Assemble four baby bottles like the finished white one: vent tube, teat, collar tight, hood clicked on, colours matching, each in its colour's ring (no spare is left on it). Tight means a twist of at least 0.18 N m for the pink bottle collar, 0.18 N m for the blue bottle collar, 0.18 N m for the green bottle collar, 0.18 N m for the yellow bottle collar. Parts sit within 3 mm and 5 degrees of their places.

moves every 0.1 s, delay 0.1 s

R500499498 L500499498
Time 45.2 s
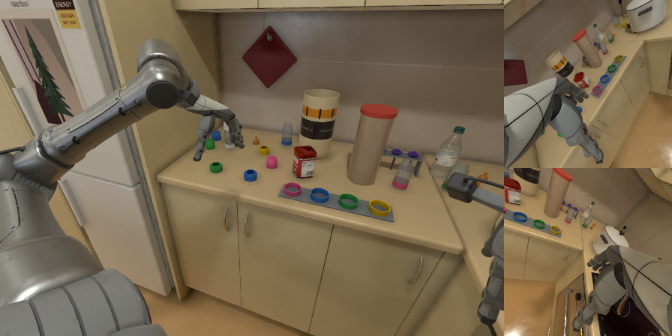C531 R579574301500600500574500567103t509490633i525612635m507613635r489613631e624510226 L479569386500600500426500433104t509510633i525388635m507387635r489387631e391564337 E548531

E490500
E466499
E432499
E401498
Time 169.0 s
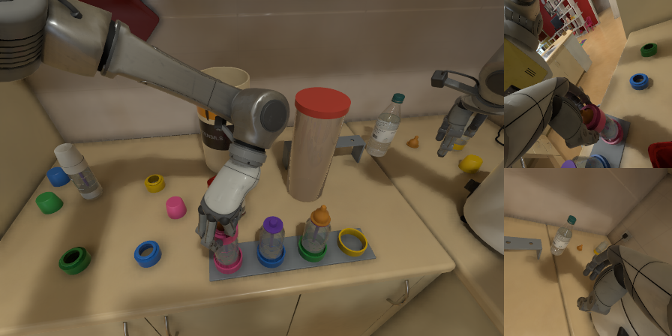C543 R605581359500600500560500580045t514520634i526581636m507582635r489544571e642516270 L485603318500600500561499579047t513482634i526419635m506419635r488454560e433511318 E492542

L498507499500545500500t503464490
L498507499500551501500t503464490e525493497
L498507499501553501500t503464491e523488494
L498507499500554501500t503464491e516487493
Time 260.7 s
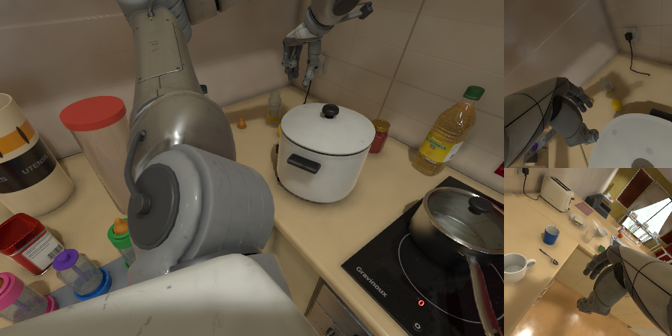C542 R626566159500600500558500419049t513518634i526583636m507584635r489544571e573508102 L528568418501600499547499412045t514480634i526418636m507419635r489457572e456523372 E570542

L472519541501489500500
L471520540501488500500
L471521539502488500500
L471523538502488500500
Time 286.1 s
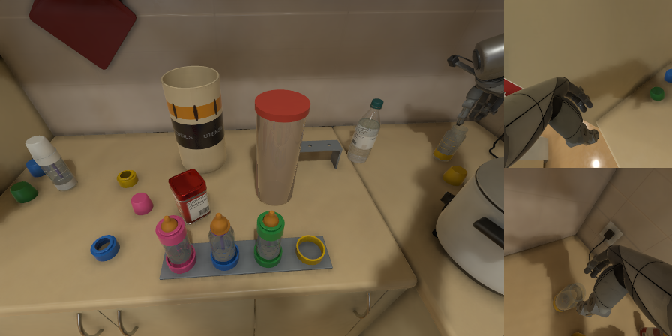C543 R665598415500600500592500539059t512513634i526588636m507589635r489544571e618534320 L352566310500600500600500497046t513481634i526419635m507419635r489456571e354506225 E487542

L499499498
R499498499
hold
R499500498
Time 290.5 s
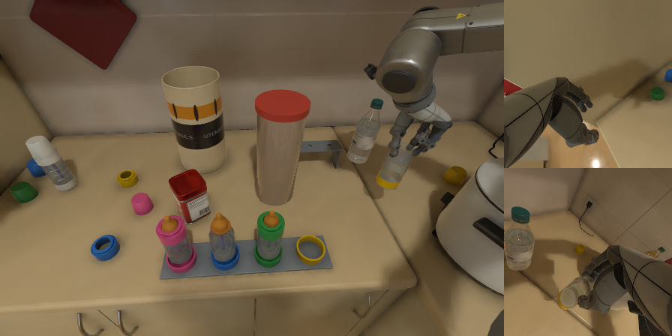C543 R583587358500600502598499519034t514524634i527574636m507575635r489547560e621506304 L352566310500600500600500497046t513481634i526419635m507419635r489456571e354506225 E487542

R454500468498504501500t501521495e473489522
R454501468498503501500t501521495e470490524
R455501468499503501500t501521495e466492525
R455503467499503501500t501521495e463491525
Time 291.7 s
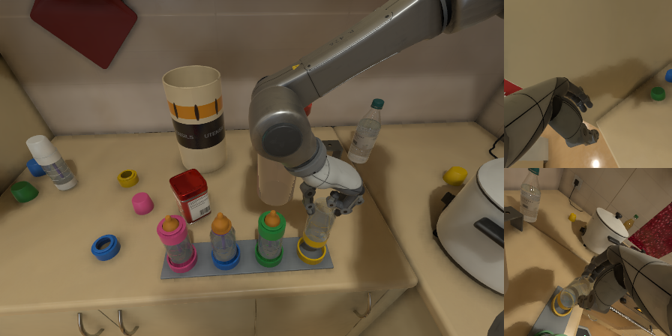C543 R534597325501600501600499506034t514524634i527574636m507575635r489547560e577501331 L352566310500600500600500497046t513481634i526419635m507419635r489456571e355506225 E487542

R500507498t501521495
Rt501521495
Rt502521495 L501499499
R501500499t502521495
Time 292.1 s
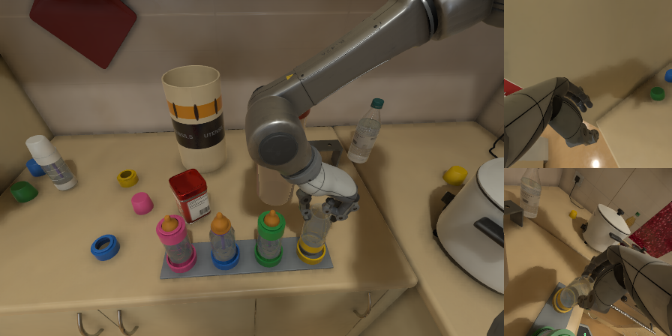C543 R534599324500600500600500505034t514524634i527574636m507575635r489547560e575502332 L352566310500600500600500497046t513481634i526419635m507419635r489456571e355506225 E487542

Rt502521495
Rt502521495
Rt502521495
Rt502521495
Rt502521495
R502500499t502521495
R503500499t502521495
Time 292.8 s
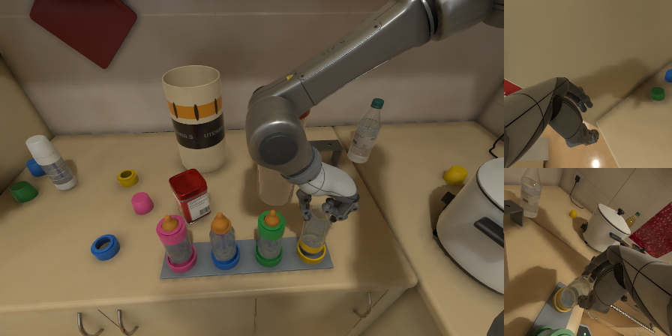C543 R534599324500600500600500505034t514524634i527574636m507575635r489547560e576502332 L352566310500600500600500497046t513481634i526419635m507419635r489456571e355506225 E487542

Rt502521495
Rt502521495
Rt502521495
Rt502521495
R502500499t502521495
R502503499t502521495
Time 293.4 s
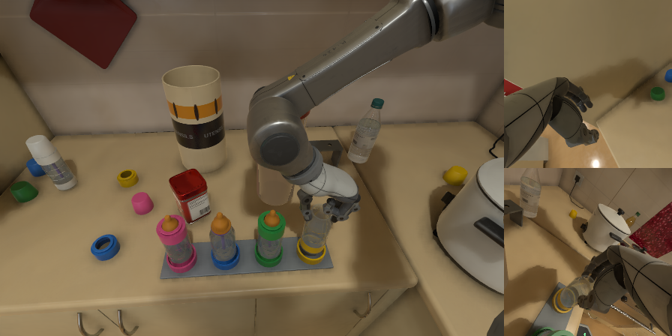C543 R534599324500600500600500506034t514524634i527574636m507575635r489547560e576502332 L352566310500600500600500497046t513481634i526419635m507419635r489456571e355506225 E487542

R501505499t502521495
R501505499t502521495
R501505499t502521495
R501505499t502521495m499492498
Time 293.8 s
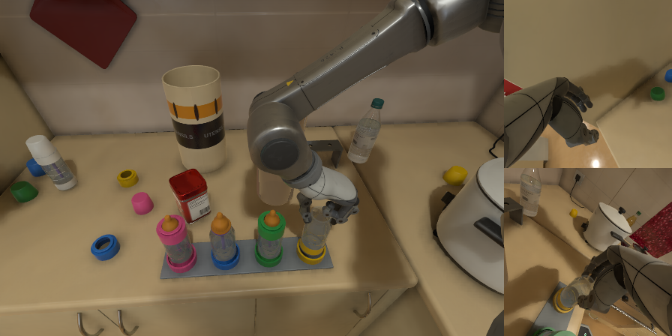C543 R534601324500600500600500506034t514524634i527574636m507575635r489547560e575504333 L352566310500600500600500497046t513481634i526419635m507419635r489456571e355506225 E487542

R501504499t502521495
R501504499t502521495
R501505499t502521495
R501505499t502521495
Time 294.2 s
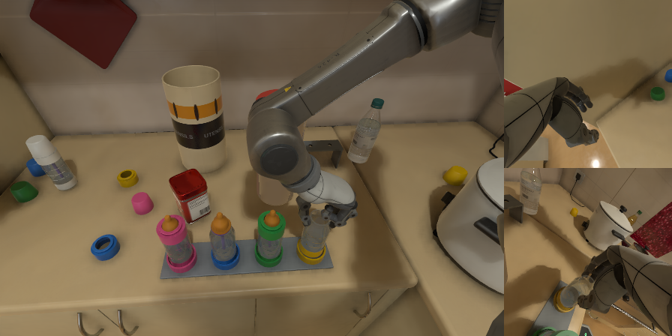C543 R534604324500600500600500505034t514524634i527574636m506574635r489547560e574505334 L352566310500600500600500497046t513481634i526419635m507419635r489456571e355506225 E487542

R501505500t502521495
R501505500t502521495
R501505499t502521495
R501503499t502521495
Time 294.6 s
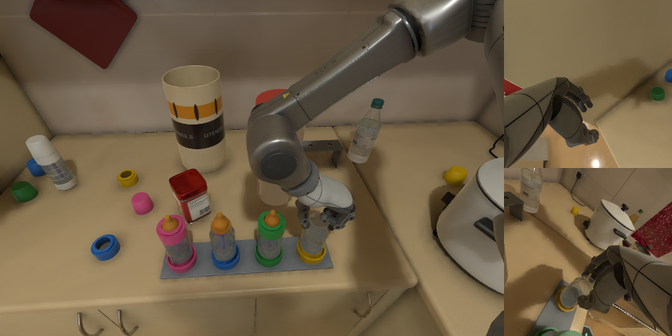C543 R534606324500600500600500505034t514524634i527574636m506574635r489547560e573507335 L352566310500600500600500497046t513481634i526419635m507419635r489456571e355506225 E487542

R501501499t502521495
R501501499500500500500t502521495
Rt502521495
Rt502519496i498489498
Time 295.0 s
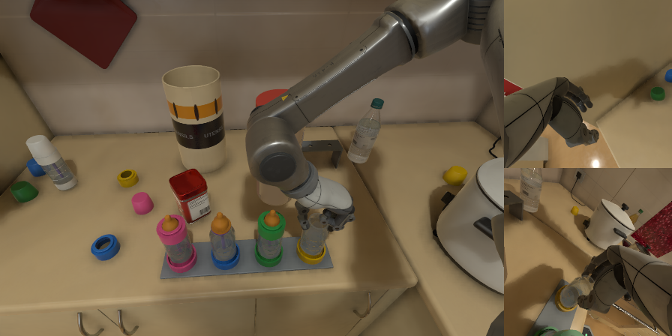C543 R534606324501600500600499505034t514524634i527574636m506575635r489547560e573507335 L352566310500600500600500497046t513481634i526419635m507419635r489456571e355506225 E487542

R502500500t501509499i499495499m500497499
R502498499t500499500i501500500m500501500
R501498499i500501500
R501497499m500501500
R501491499t500500499i499501500m500501500
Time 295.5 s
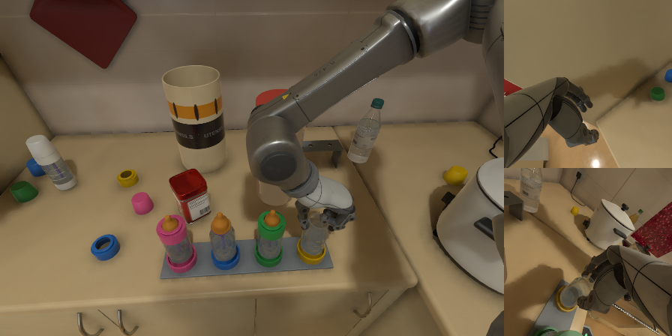C543 R534606324501600500600499505038t514522634i527576636m506576635r489547560e573507335 L352566310500600500600500497046t513481634i526419635m507419635r489456571e355506225 E487542

R501484499
R507479500t499497500i500504500m500503500
R516476502t499495500i500507499m500506500r500498504
R527477508t499496500r500497507e533486481
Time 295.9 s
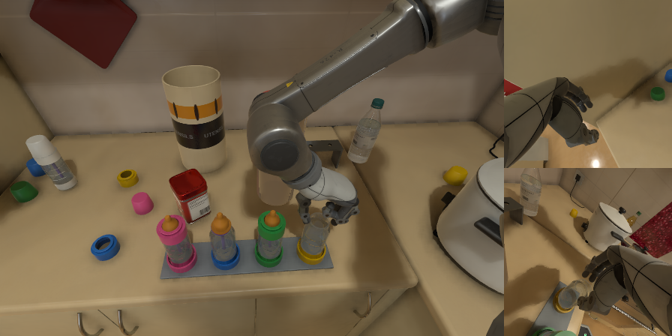C543 R536599325500600500600500506041t514520634i527578636m506578635r489547560e580502330 L352566310500600500600500497046t513481634i526419635m507419635r489456571e355506225 E487542

R536478518t500499500i499503499r500497507
R538481529t500501500r500499506
R536484537r500499504
R529487544r500500503
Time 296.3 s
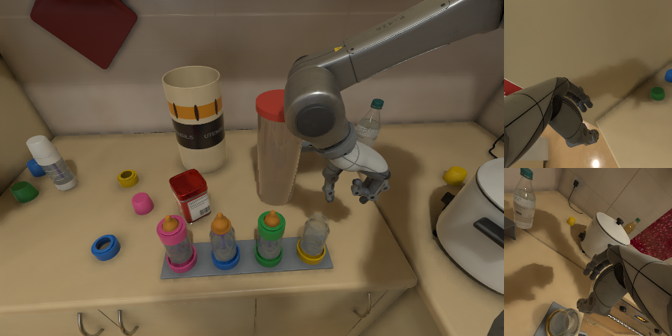C543 R550590335500600500600500505048t513518634i526583635m506582635r489544569e599500321 L352566310500600500600500497046t513481634i526419635m507419635r489456571e355506225 E487542

R522488549e511502493
R515490552r500500501e500501500
R510491553e492502507
R504494554502501499500
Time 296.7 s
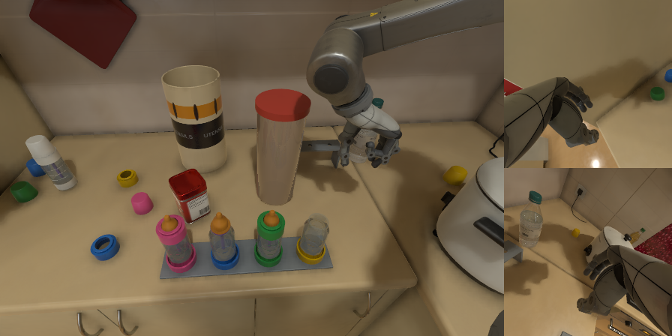C543 R559585356500600499600500505048t513518634i526583635m506582635r489543571e601501319 L352566310500600500600500497046t513481634i526419635m507419635r489456571e355506225 E487542

R498496555
R491498554502502500500
R484500552502503500500
R477503549502503500500
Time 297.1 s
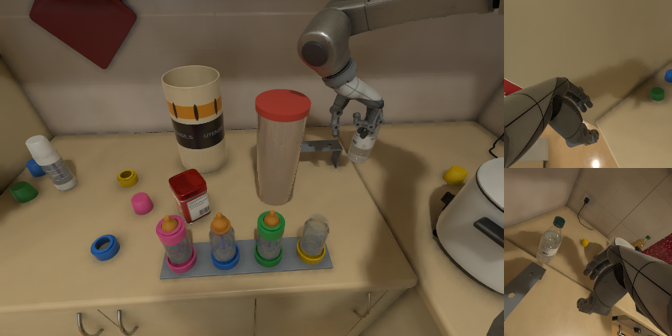C543 R557583380500600499600500502048t513518634i526583635m506582635r489543571e589505328 L352566310500600500600500497046t513481634i526419635m507419635r489456571e355506225 E487542

R471507545502504500500e451516526
R464512538502505500500
R459517530502505500500
R461523519502505500500
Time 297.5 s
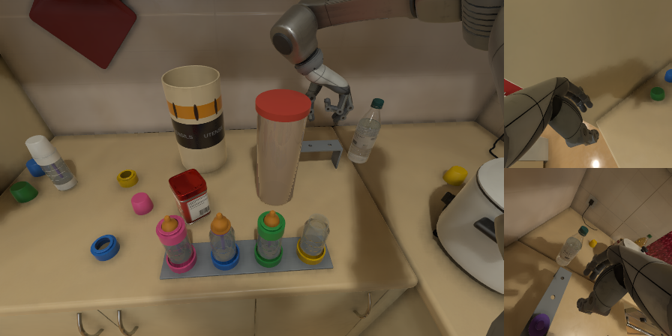C543 R543587399500600499600500495048t513518634i526583635m506582635r489543571e568513339 L352566310500600500600500497046t513481634i526419635m507419635r489456571e355506225 E487542

R466527509501505501500
R477525502501504501500
R488521499
R495515498
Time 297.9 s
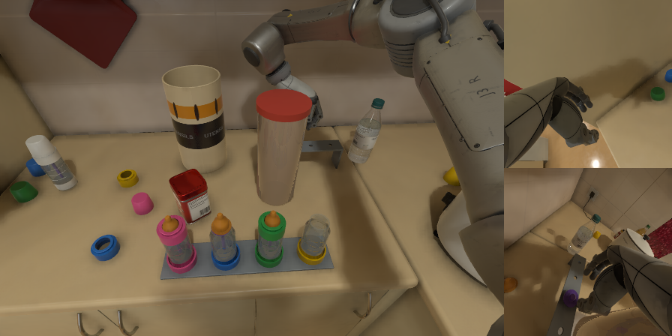C543 R531598402500600499599500488048t513518634i526583635m506582635r489543571e558522342 L352566310500600500600500497046t513481634i526419635m507419635r489456571e355506224 E487542

R499509498
R501504498
hold
R501500499
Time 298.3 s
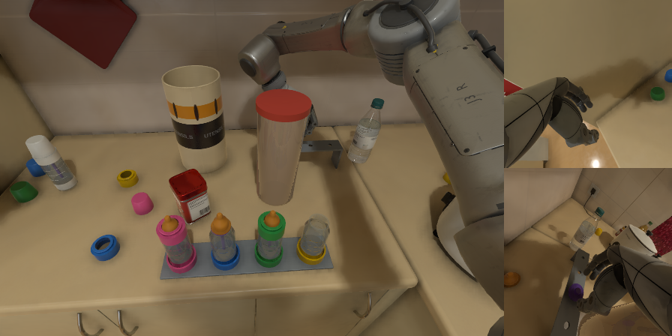C543 R529601402500600500599500488048t513518634i526583635m506582635r489543571e557524343 L352566310500600500600500497046t513481634i526419635m507419635r489456571e355506225 E487542

hold
hold
R502508499
R502516499
R502520499
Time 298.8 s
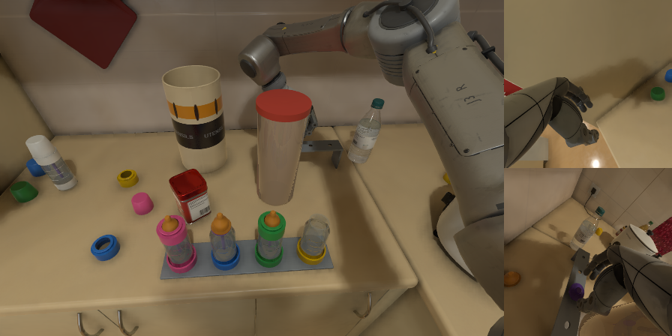C543 R530604403500600500599500488048t513518634i526583635m506582635r489543571e557526344 L352566310500600500600500497046t513481634i526419635m507419635r489456571e355506225 E487542

R502520499t500501500i500499500m500498500
R502515499t501505500i500496500m500495500
R501509499
Ri500496500m500495500
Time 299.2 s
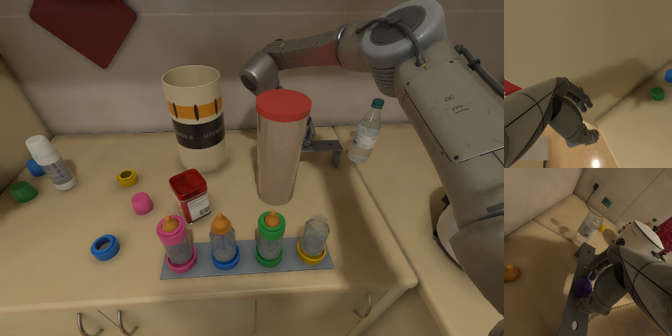C543 R530612402500600500599500488042t514521634i526580635m506579635r489543571e556530344 L352566310500600500600500497046t513481634i526419635m507419635r489456571e355506224 E487542

Rt501503500i500496500m500495500
R502499499t500503500i500496500
Rt500499500i500499500m501500499
Rt500503500m500498499r500500499
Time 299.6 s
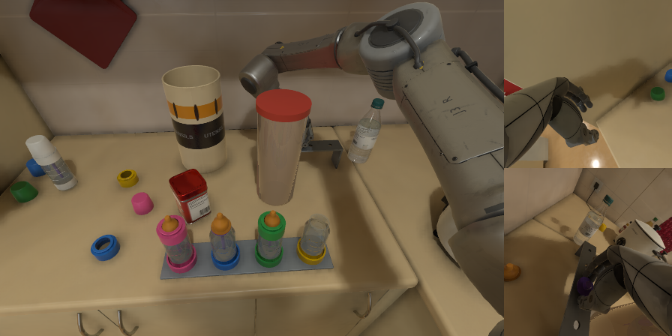C543 R530612403500600500599500488036t514523634i526576635m506575636r489543571e556530345 L352566310500600500600500497046t513481634i526419635m507419635r489456571e355506225 E487542

Rt500507499i500499500m500497499r500500497
Rt500507499
Rt500507499i500497500m500495499r500500497
Rt500506499r500500497
